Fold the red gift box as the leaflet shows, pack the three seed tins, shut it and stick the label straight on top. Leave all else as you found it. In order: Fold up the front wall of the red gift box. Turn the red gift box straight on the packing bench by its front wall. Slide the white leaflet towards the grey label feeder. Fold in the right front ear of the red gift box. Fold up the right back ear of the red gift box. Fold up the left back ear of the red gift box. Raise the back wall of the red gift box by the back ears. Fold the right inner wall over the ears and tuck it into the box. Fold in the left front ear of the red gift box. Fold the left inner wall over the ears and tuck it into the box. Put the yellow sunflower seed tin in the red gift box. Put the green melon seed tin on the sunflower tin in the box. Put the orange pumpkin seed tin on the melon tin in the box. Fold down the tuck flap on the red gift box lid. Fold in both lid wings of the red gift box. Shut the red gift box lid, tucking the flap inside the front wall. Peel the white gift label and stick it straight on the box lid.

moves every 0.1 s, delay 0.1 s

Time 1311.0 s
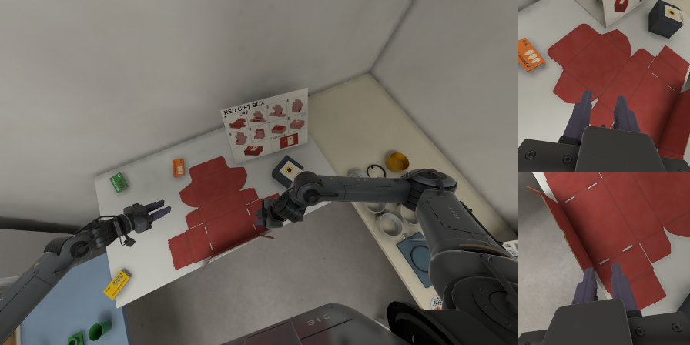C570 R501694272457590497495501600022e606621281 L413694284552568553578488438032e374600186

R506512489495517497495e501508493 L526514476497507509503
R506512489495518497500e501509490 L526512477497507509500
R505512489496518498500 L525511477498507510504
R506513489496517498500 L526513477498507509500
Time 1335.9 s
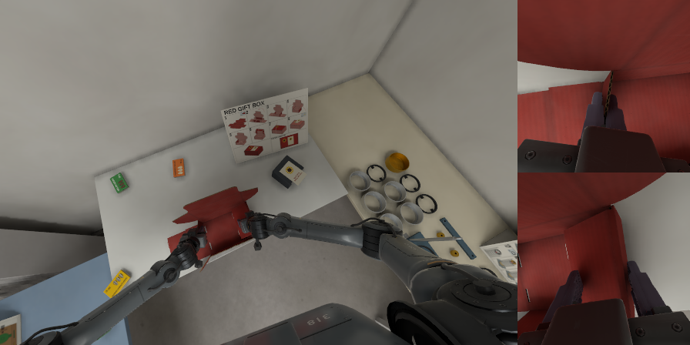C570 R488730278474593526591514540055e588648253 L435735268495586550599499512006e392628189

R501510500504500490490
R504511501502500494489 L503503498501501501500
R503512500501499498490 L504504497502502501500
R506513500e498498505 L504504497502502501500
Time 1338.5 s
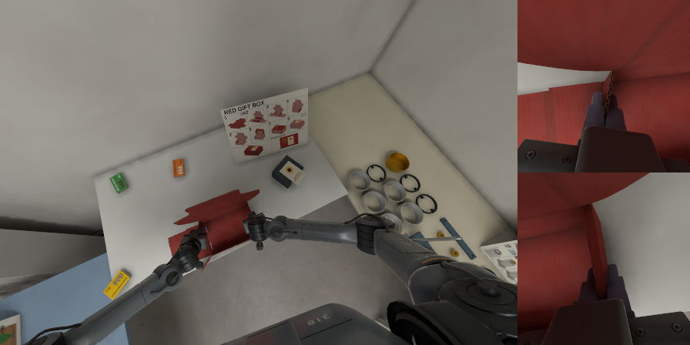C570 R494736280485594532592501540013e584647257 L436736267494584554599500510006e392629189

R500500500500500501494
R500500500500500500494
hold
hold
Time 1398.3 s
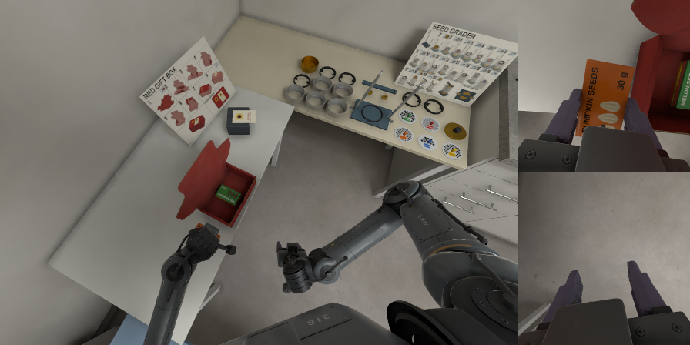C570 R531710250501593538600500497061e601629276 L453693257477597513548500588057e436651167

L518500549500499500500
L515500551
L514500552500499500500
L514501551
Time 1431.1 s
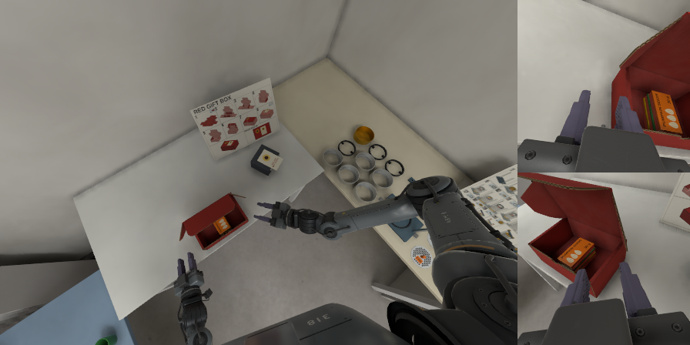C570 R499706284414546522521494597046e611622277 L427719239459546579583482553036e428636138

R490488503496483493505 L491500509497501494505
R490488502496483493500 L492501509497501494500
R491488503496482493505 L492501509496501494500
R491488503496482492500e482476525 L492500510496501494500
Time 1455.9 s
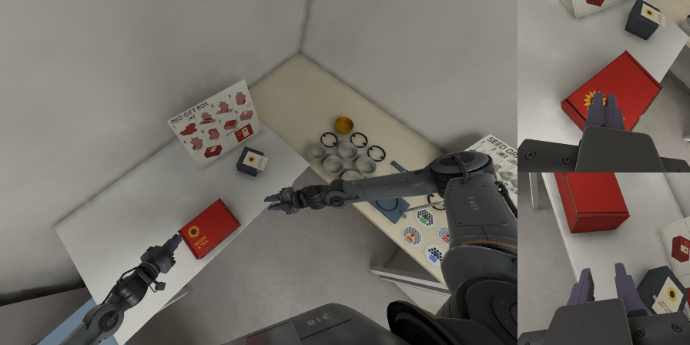C570 R511707291425567503455447572031e615606287 L424701257527564572596483479005e382605154

B501502487
B501502481
B502504470
B502504469
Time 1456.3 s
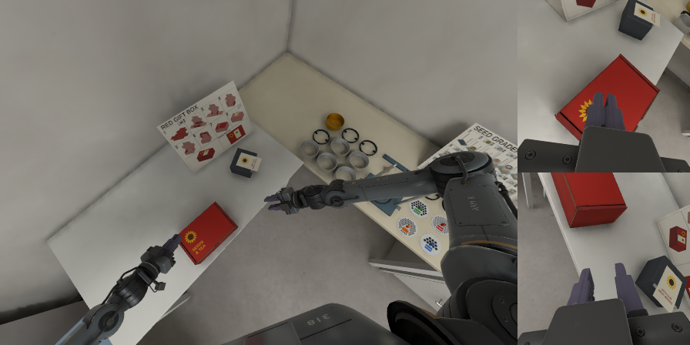C570 R511707291425566503455447572031e615606287 L424701256527564572596483479005e382605154

B502502481
hold
hold
hold
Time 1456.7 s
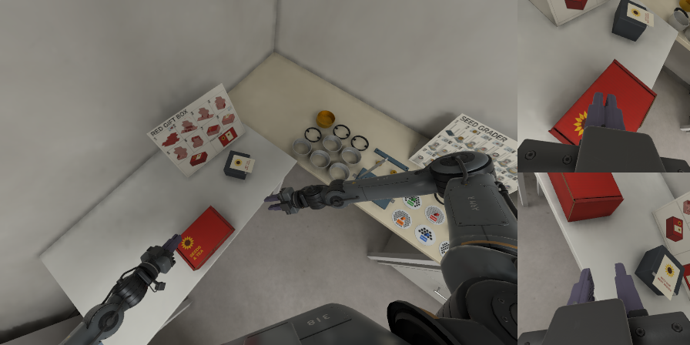C570 R511707291425566503455447572031e616606286 L425701257527564572596483479005e381605156

hold
hold
R499497514506499503500 L499493493500504501500
R497495528512498506500 L498486485500508503500
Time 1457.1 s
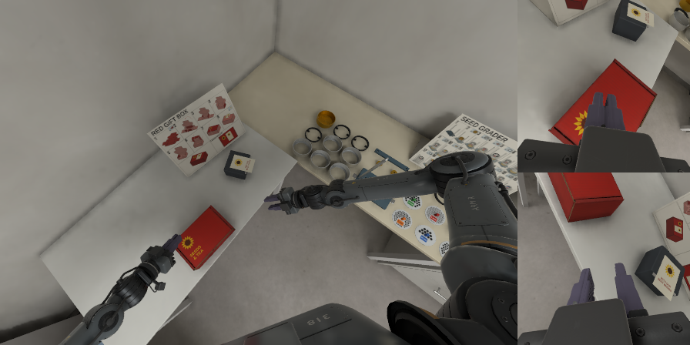C570 R511707292425566503455446571031e615606286 L425700256528564571596483478005e381605156

R496495534515497508500 L496484482500510504500
R497494533515497508500 L497484483501510503500
R498494532515497507500 L497485483501510503500
R498493533514498508500 L497484483500510503500
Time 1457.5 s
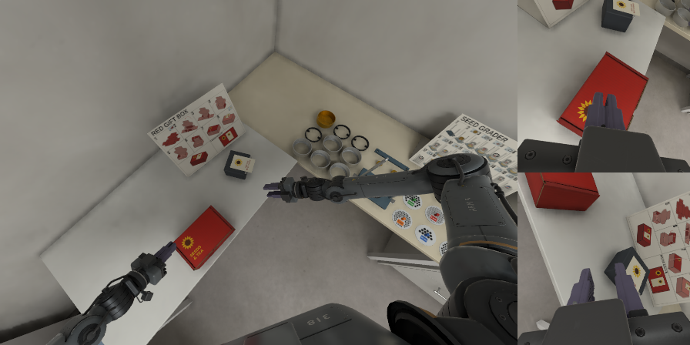C570 R509704306417555513460427555031e615608286 L423693248534566567593488464005e376592157

R497493533514498508500e491507502 L497484482500509503500
R497494532515497507500e489508503 L497484483501509504500
R497493532515497508500e488510501 L497485482500510504500
R498494531514498508500 L497485482500510503500
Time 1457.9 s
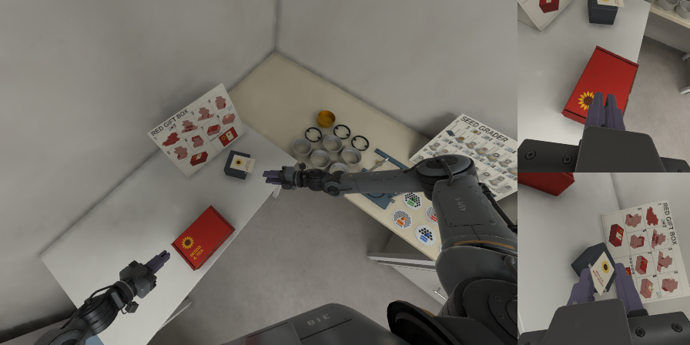C570 R508701321411541520468412536031e611610286 L422686241540568562587494451005e372577162

R498494532514498508500 L497485482501510503500
R498494531515498507500 L496485482500510503500
R497493531515498507500 L496484483500509503500
R497493529513498507500 L497485484500509503500
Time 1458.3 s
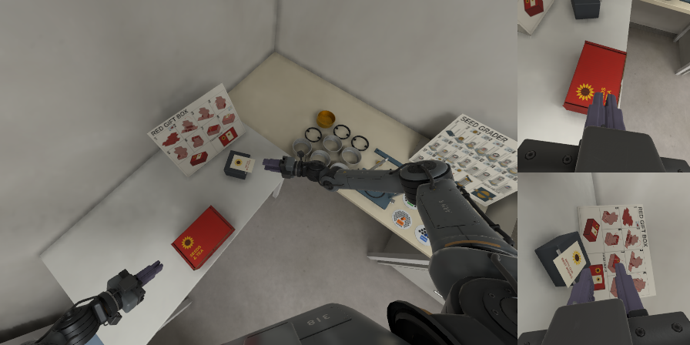C570 R506699334406525524478404514031e604617286 L420679233545570555579498438005e370563169

R499496518508499505500 L499491490
R500499506
hold
hold
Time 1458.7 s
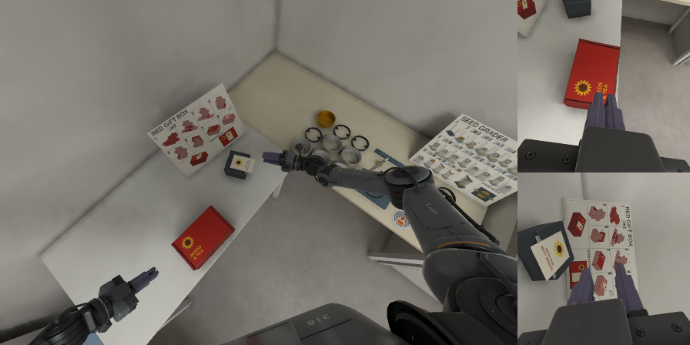C570 R506697341404517524483401504031e598623285 L420676229547571552575499433005e370555173

hold
R500504500e499503502 L500504500e500504501
R500512500e499510502 L500512500e500511501
R500519500e500519500 L500519500e500519500
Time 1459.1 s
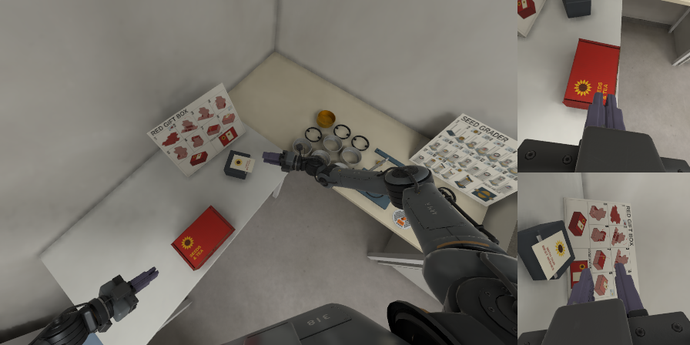C570 R506697341405517525483401504031e598622285 L420677229547571553575499433005e370554173

R500524500e498524498 L500524500e500524498
R500527500e496526498 L500526500e499527497
R500525500e498524499 L500525500e500525498
R500522500e500521500 L500522500e500522500
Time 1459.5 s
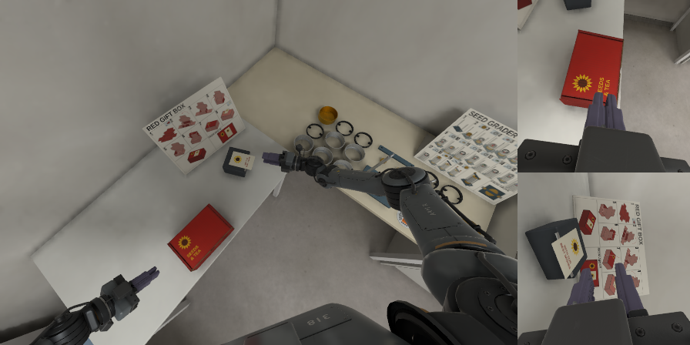C570 R506699341405517524483401504031e597622284 L420678229547571553575499433005e370556172

R500521500e500521500 L500521500e500521500
R500520500e500520500 L500520500e500520501
R500520499e501519500 L500520500e500519501
R500516500e504516502 L500516500e500515502
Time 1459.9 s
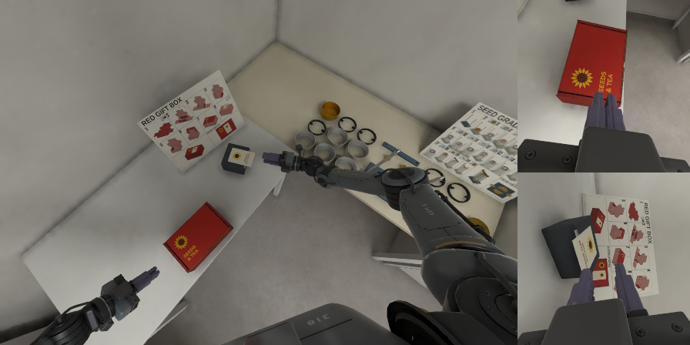C570 R506699341405517524483401504031e596623284 L420678229547571553575499433005e370556172

R500509500e505510503 L500509500e501508503
Re503502502 L500502500
hold
hold
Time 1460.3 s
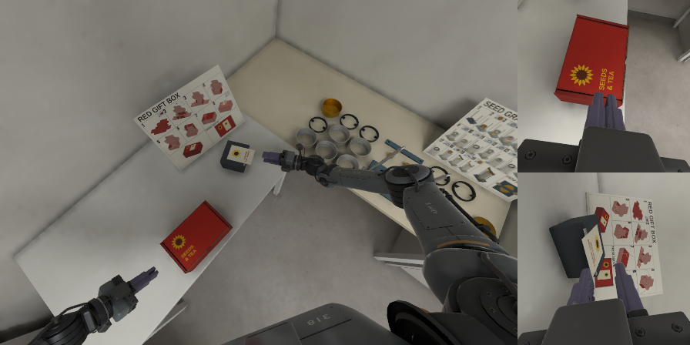C570 R506697341405517525483401504031e598622285 L420676229547571552575499433005e370555173

hold
R498502501
R487512504
R475522507500499500497
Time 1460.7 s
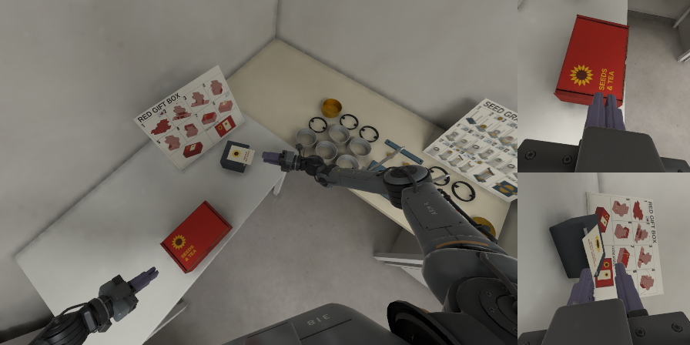C570 R505698341405517525483401504031e597623285 L420676229547571553575499433005e370555173

R471521506
R476514506
R482508506
R484504506
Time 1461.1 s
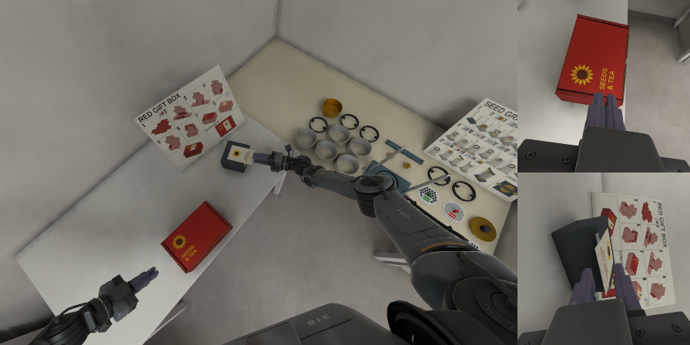C570 R494705344404517523484401504028e581632281 L420676229547571553575499434005e370555173

R489501503
hold
hold
R501501500500500499473
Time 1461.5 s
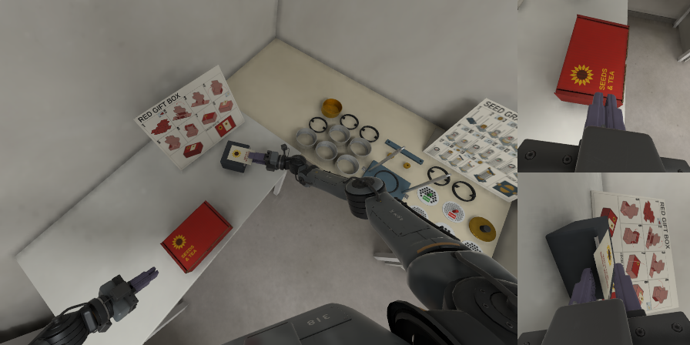C570 R490706345404517524483401504028e575633280 L420676229547571553575499433005e370555173

hold
hold
hold
hold
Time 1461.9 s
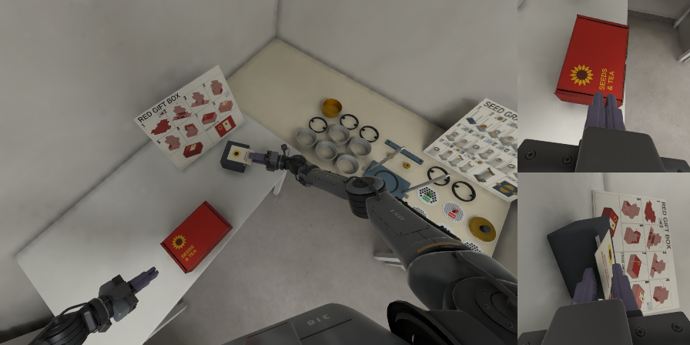C570 R490706345404518524483402504023e576633281 L420676229547571553575499433005e370555173

hold
R500501501
R501498500
R503492500
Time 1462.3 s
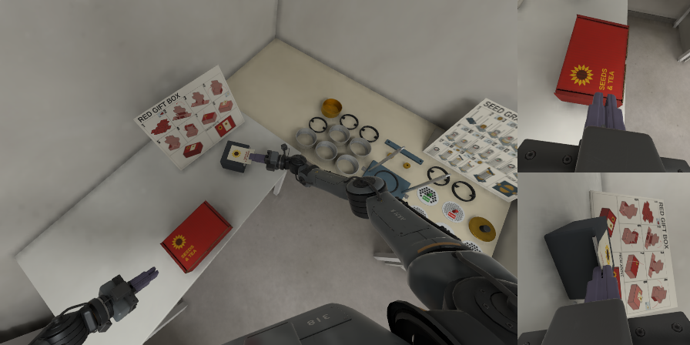C570 R490705345404517524484401504000e576633281 L420676229547571553575499433005e370555173

R506484499
R509481498
R510475498500500500500
R510471497
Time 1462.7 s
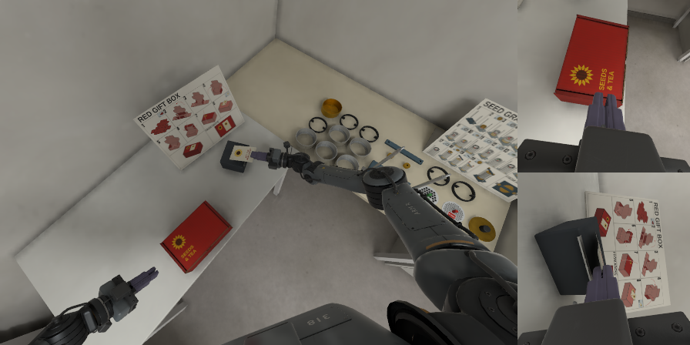C570 R493698344405518524483402504000e585627285 L420676229547571553575499433005e370555173

R511468497
R511470497
R506482498
hold
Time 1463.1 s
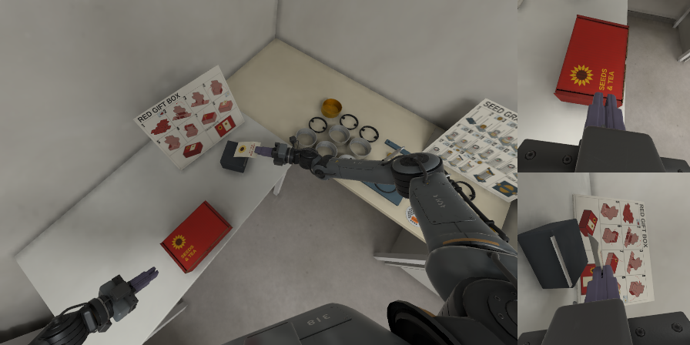C570 R498685343405518524483402504000e599615290 L420676229547571553575499433005e370555173

R499499499
hold
hold
hold
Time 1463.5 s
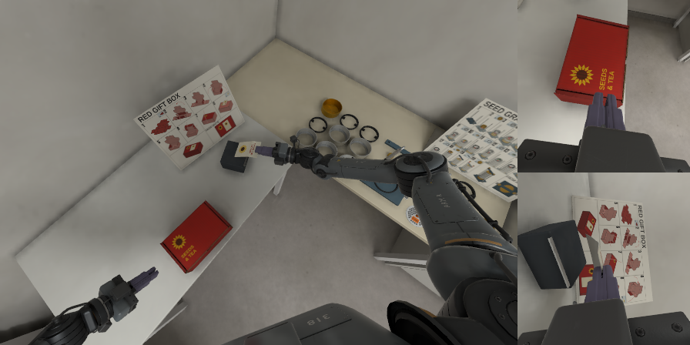C570 R498685343405518524483402504000e600614290 L420676229547571553575499433005e370555173

hold
R488501481500503500500 L500502504
R478501462500506500500e503502497 L501505509
R474501453500507500500e501505496 L501506510
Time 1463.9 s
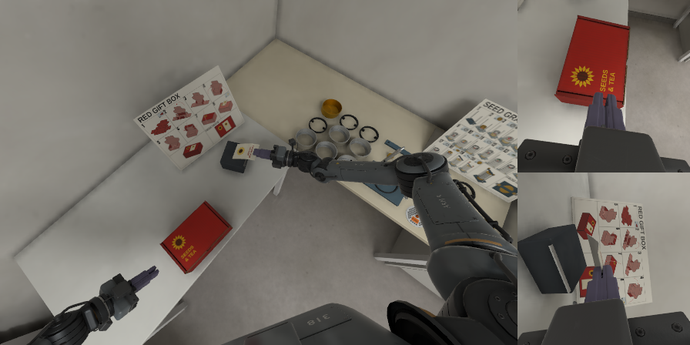C570 R494685338405518527483402505000e600614290 L420677231547571553575500433005e370556172

R474500455500508500500 L501506511500501500505
R474501456500508500500 L502505512501501500505
R474501455500507500500 L501505511501500501505
R474500454500507500500 L501506511
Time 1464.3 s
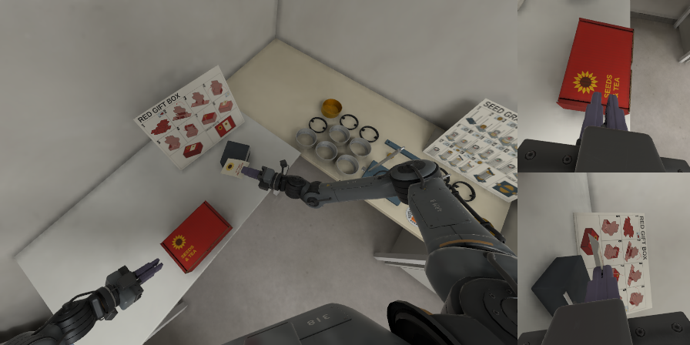C570 R483685318409518538483402506000e600619287 L421680236548570553574500433009e370561170

R474500456500507501500e482523488 L501506511500500500491
R474500456500507501500e478525486 L501505511
R474501455500507500500e476527481 L501505511
R475501454500507500500e474528476 L501506510
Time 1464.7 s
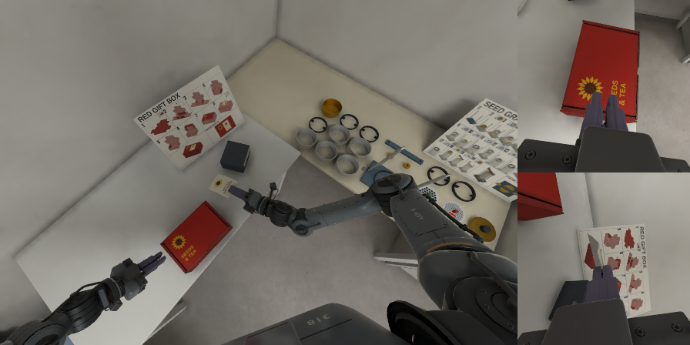C570 R472685298414518547484402508000e593629281 L421682241547570553574500433009e370567167

R475501455500507500500e471529472 L501505510
R475501456500507500500e468529468 L501505511
R475500456500508500500e466527464 L501506511
R475500455500508500500e463525460 L502506511
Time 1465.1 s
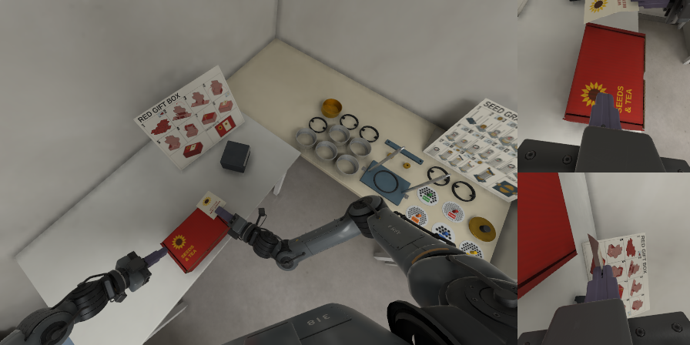C570 R463686280418518555485402510000e581641269 L421684245547570553574500433000e371575164

R475501456500507500500e463521458 L502506511
R478504463500506500500e469517457 L504505514
R483508471501505500500e479513456 L507506516
R490515482500503500500e486508466 L511507519
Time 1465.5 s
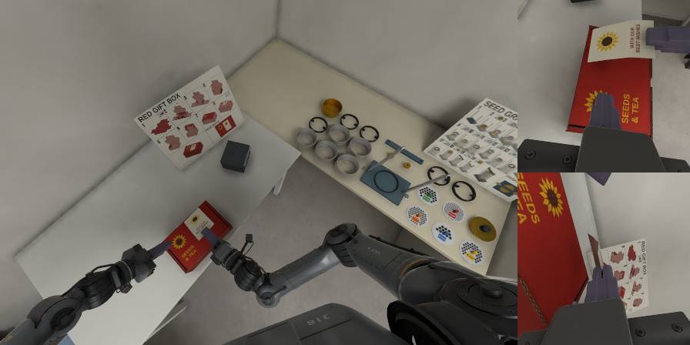C570 R451687260425518564486402511000e566650251 L423687251547570553574500433000e373585161

R496520492 L515508521
R499520499 L518510525
R500517500 L518512527500500501500
R501513499500500500500 L519514525
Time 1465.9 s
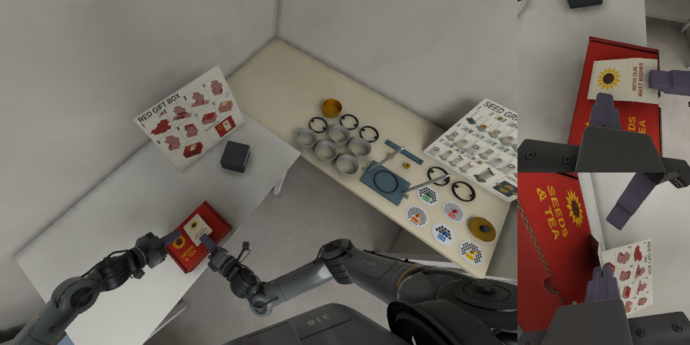C570 R449695257426518565487402512000e561653240 L429691261547570553574500433000e378601161

R502509498 L518515524
R502505498 L514516518
R501503499 L509515511
L505513504
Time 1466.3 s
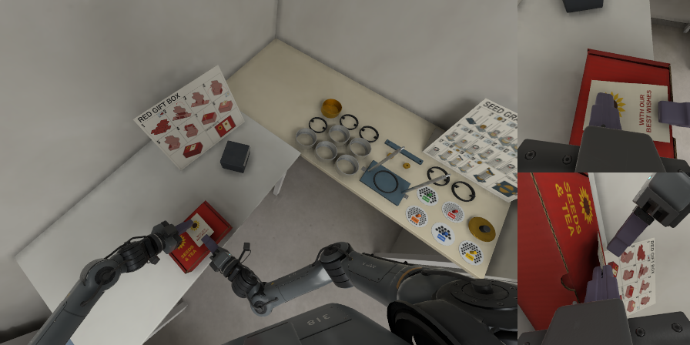C570 R450698256426517566487402511000e560653238 L436698270547571553574501433000e384616167

R499500499500500500513 L501511501
R500500500
L499503500
hold
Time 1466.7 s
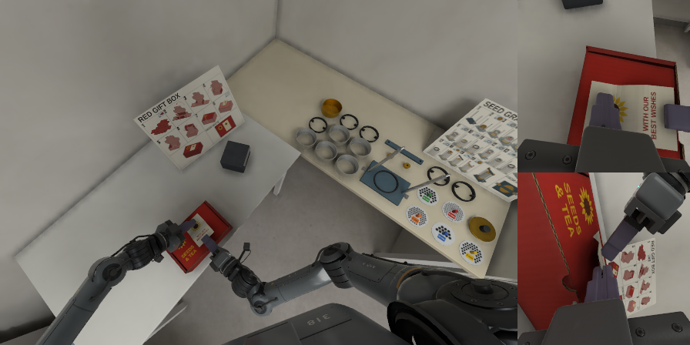C570 R450699256427517566487402512000e560653238 L437701271547570553574501433000e387620168

hold
hold
R501500499
R506499495 L500502500
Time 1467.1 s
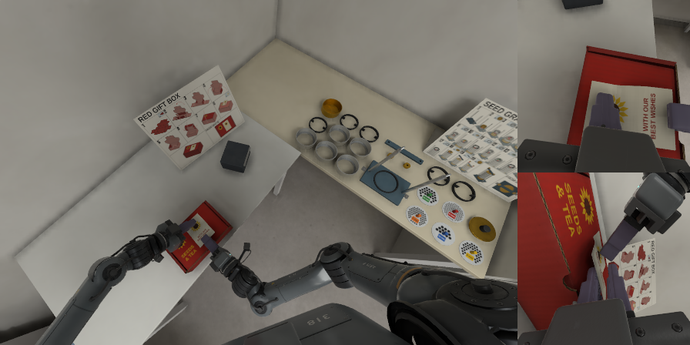C570 R450699256426517565487402511013e560653238 L437701271547570553574501433000e387620168

R511499490
R514500487
R513500489
R508499493
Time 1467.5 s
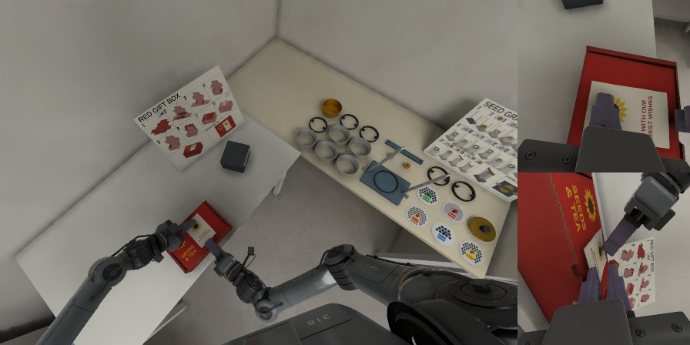C570 R455698252426518565487402512013e563654236 L437701271547570553574501433000e387620168

hold
hold
hold
R514494510500500500517 L500497500
R529489520e538498514 L502492498
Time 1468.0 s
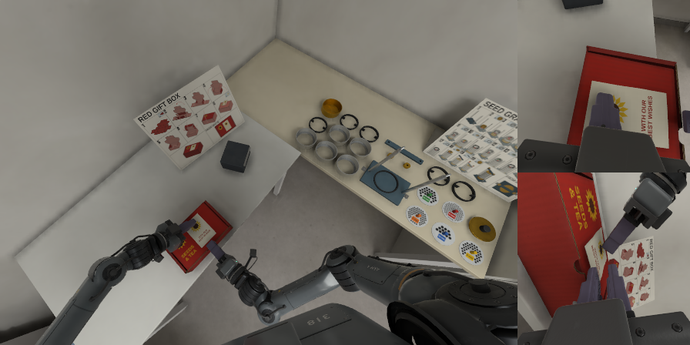C570 R456698250426517565487402511013e565654236 L437701271547571553574501433000e387620168

R536487525e544496516 L511493492
R535486523 L517499484
R532485523 L512506487
R530487522 L504510496
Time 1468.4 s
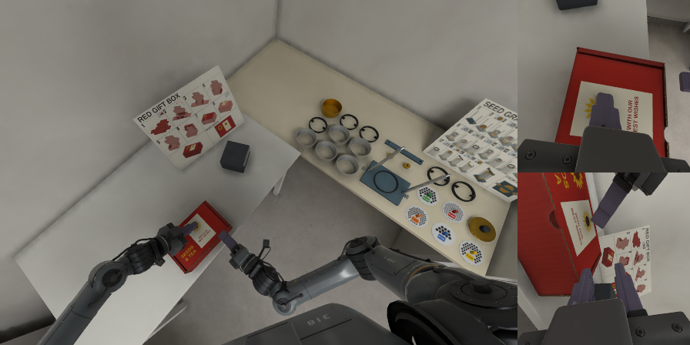C570 R470692260427518565486402512030e581652244 L441699267547571553574501433000e386618166

R519492514 L500507501
hold
R499500499 L500497499
L501492497
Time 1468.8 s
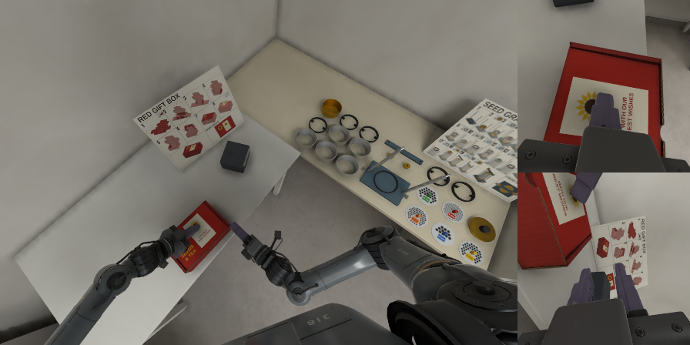C570 R478689266426518565487402512030e590648249 L442701266547570553574501433000e387619165

L510493491
L516499485
L513506488
L505510496
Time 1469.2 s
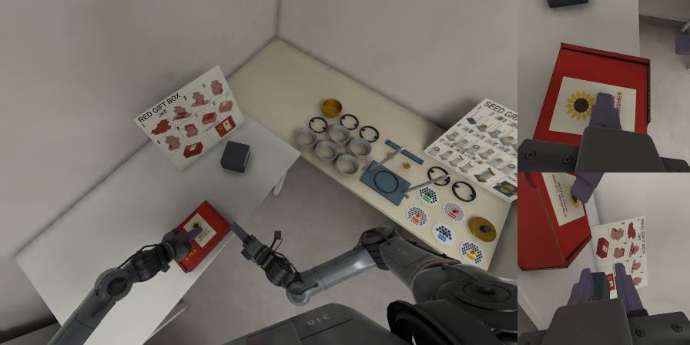C570 R478689266426517565487402511030e590649249 L446699263547571553574501433000e387618163

L500507501
hold
L499497500
L501492498
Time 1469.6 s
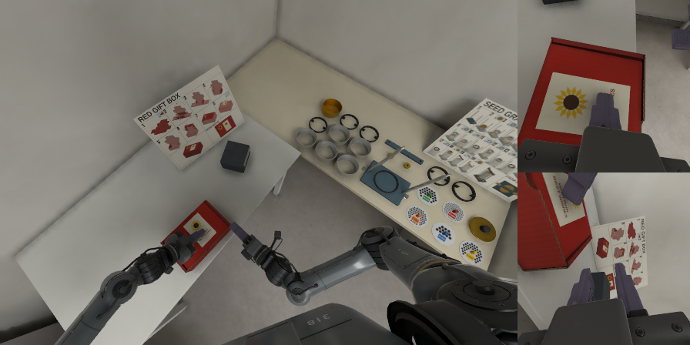C570 R478689266426517565487402511030e590649249 L447701262547570553574501433000e388619162

L509493492
L516499485
L514506487
L505510496
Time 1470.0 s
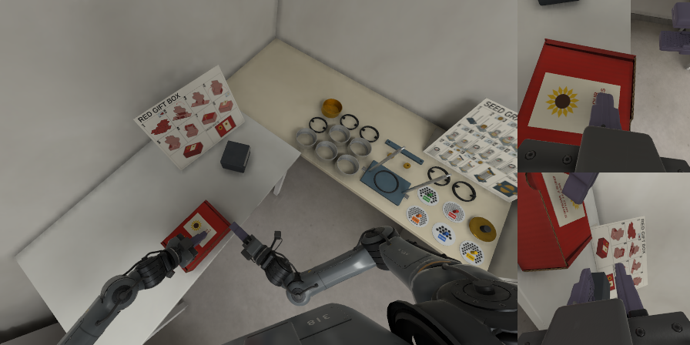C570 R478689266426517565487402511030e590649249 L451700258547571553574501433000e388618160

L500508500
hold
hold
hold
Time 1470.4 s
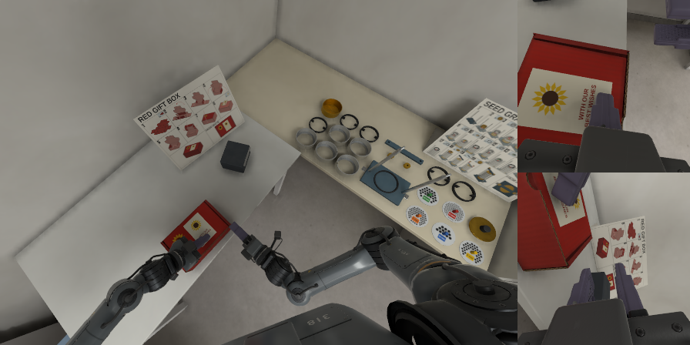C570 R478689266426517565487402511030e590649249 L452702257547570553574501433000e389619159

R501499501 L498486497499500500510
R503498503500500500511 L494470491499500500520
R506494507 L486469480
R509491511500500500521 L480479469500500500536
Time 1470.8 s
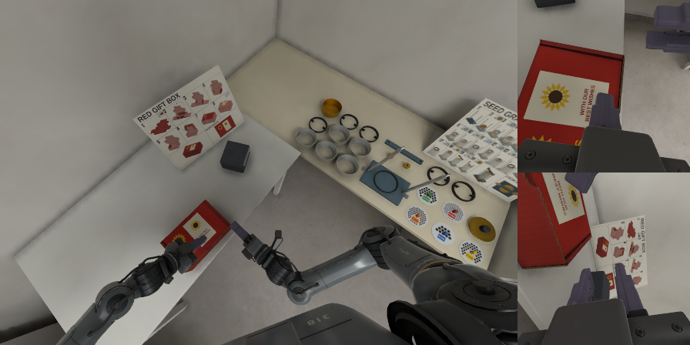C570 R479688267426518565487402511031e591648249 L450694254547571553574500433003e385613158

R512490513 L478483464
R512490513500500500509 L477484463501500500528
R511489513e512490513 L476484463
R512489513500500500510 L476484463500500500520
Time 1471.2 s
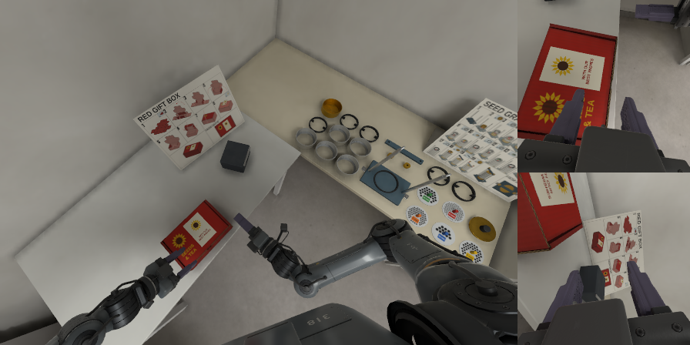C570 R484684273426518565487402512060e597645254 L440686238547571553574501433053e375588157

R512490514 L476484464
R511490512 L478485466
R507493507 L486491478
L495497492
